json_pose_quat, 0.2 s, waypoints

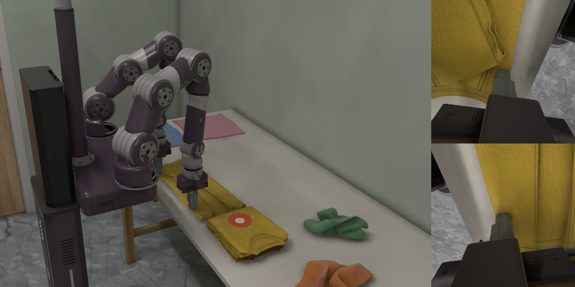R 276 -122 796, 1 0 -100, 100 2 1, 0. L 266 162 797, 0 0 -100, -100 -1 0, 0. Base. Camera -316 -1308 1648, 45 79 -42, 87 -48 3
{"right": {"position": [0.276, -0.122, 0.796], "rotation": [0.003, 0.701, 0.713, 0.003], "gripper": 0.000}, "left": {"position": [0.266, 0.162, 0.797], "rotation": [0.000, 0.710, -0.704, 0.000], "gripper": 0.000}, "base": [0.000, 0.000, 0.000]}

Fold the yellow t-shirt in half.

{"right": {"position": [0.275, -0.122, 0.810], "rotation": [0.002, 0.701, 0.713, 0.002]}, "left": {"position": [0.265, 0.162, 0.810], "rotation": [0.001, 0.711, -0.704, -0.001]}}
